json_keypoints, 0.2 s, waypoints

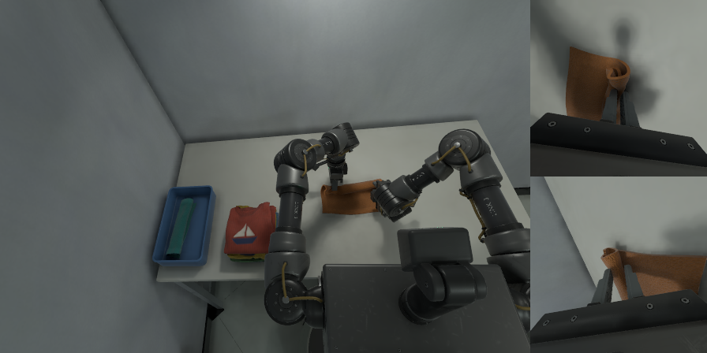R 552 -67 34, 77 8 -64, -64 -1 -77, 22. L 567 94 28, -23 0 -97, 97 1 -23, 8. Base. Camera -62 203 1074, 55 14 -83, 5 -99 -14
{"right": {"points": [459.7, -75.7, 110.5, 565.2, -66.5, 50.3, 538.5, -66.9, 18.0]}, "left": {"points": [595.1, 94.0, 145.0, 580.8, 94.2, 25.0, 553.8, 93.9, 31.4]}, "base": [0.0, 0.0, 0.000]}

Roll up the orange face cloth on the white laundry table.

{"right": {"points": [457.5, -75.2, 116.4, 559.8, -66.1, 51.0, 531.5, -66.5, 20.0]}, "left": {"points": [595.1, 95.2, 145.0, 579.9, 95.3, 25.3, 555.6, 95.1, 31.0]}}
